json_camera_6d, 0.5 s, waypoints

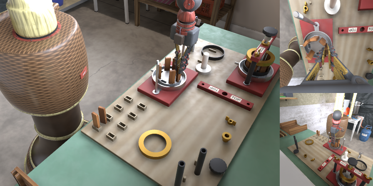R 159 -105 1048, 0 73 69, 80 42 -44, 8. Camera 1530, 0 -73 -69
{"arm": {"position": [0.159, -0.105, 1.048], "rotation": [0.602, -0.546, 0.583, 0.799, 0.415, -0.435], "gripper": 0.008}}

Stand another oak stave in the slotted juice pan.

{"arm": {"position": [0.160, -0.098, 1.055], "rotation": [0.602, -0.546, 0.582, 0.798, 0.416, -0.435], "gripper": 0.000}}
